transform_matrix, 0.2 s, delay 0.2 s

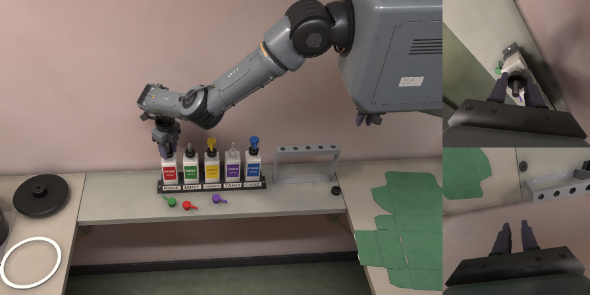R 305 -82 303, 26 1 -96, 0 100 1, 24. L 301 614 194, 0 0 -100, 72 -69 0, 36. Base. Camera -850 507 1336, 71 -5 -70, -7 -100 1
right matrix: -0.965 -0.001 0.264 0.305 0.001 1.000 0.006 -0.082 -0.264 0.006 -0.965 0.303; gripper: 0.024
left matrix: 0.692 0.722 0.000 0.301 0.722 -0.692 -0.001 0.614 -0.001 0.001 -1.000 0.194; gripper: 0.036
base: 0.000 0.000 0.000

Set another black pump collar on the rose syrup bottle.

right matrix: -0.965 -0.001 0.263 0.304 0.000 1.000 0.006 -0.082 -0.263 0.006 -0.965 0.303
left matrix: 0.628 0.778 -0.006 0.300 0.778 -0.628 -0.002 0.614 -0.005 -0.004 -1.000 0.192; gripper: 0.047
